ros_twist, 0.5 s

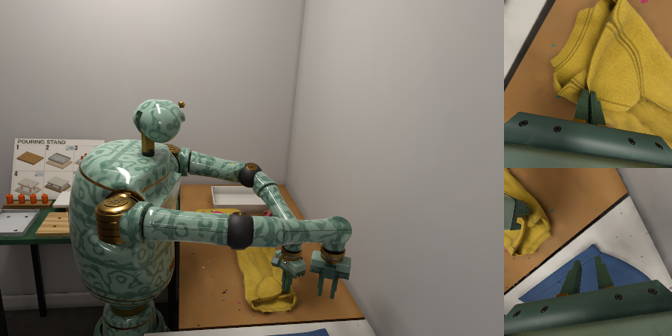R 651 -136 142, 0 0 -100, 98 -21 0, 25. L 545 21 33, -3 -4 -100, -64 77 -1, 2. Base. Camera 441 -1140 878, -3 94 -34, 100 6 7

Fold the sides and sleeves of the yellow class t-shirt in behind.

right_twist: {linear: {x: 0.000, y: 0.000, z: 0.000}, angular: {x: 0.00, y: 0.00, z: 0.00}}
right_gripper: {position: 0.025}
left_twist: {linear: {x: 0.003, y: 0.001, z: -0.013}, angular: {x: -0.02, y: -0.08, z: -0.01}}
left_gripper: {position: 0.017}
cmd_vel: {linear: {x: 0.000, y: 0.000}, angular: {z: 0.000}}
